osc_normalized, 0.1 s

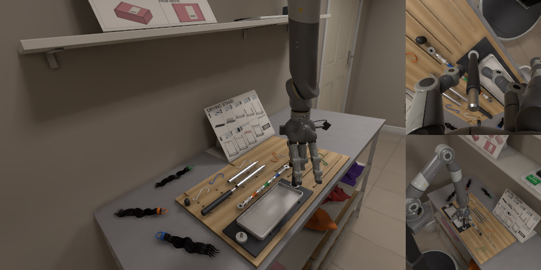R 388 -178 134, 0 0 -100, -45 89 0, 33, tips 0 -29 176, 30 113 166, 0 27 178, -30 113 166. Base. Camera 314 541 588, 49 -76 -42, -86 -49 -12

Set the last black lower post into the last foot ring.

[-0.001, 0.000, 0.119, 0.000, 0.000, 0.000, 0.58, 0.000, 0.000, 0.000, 0.000, 0.016, -0.012, 0.000, 0.000, 0.000, 0.000, 0.021, -0.017, 0.000, 0.000, 0.000]
